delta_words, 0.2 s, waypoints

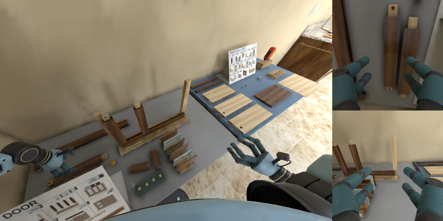R 302 447 193, -58 10 81, 82 7 57, 60, tips 19 -38 131, 19 38 131, -19 38 131, -19 -38 131. L -490 600 153, 0 99 10, 51 9 -85, 69, tips 19 43 131, 19 -42 131, -19 -42 131, -19 42 131. Base. Camera 1467, 0 77 64, 100 0 0

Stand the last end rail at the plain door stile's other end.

R right 0 tipaway 0 open 1t500499501i500500500m500501500r500499500 L left 1 down 24 near 3 tipnear 6 cw 1 open 1t500500500i500500500m500500500r500500500 B500500500
